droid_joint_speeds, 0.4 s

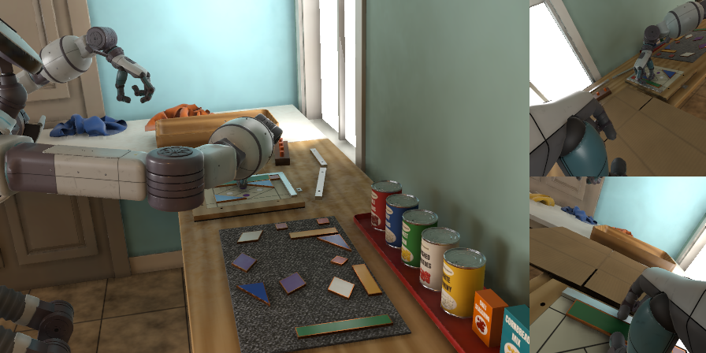R joints 121 31 -92 88 124 -51 -40, 750 76 24, -16 19 -97, 9 98 18, 12, tips 25 35 134, 26 78 135, 9 56 78. L joints 148 104 -86 127 109 -76 5, 480 440 222, -7 -16 -98, -91 41 0, 19, tips 25 -31 133, 25 -86 135, 9 -54 93. Torso joints 294. Camera 448 -1509 641, 22 91 -35, 97 -26 -6

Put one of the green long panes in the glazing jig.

[0.00, 0.00, 0.00, -0.01, 0.00, 0.00, 0.00, 1.00, 0.000, 0.000, 0.000, 0.000, 0.000, 0.000, 0.000, 0.000, 0.000, 0.00, 0.00, 0.00, 0.00, 0.00, 0.00, 0.01, 0.84, 0.000, 0.000, 0.000, 0.000, 0.000, 0.000, 0.000, 0.000, 0.000, 0.000]
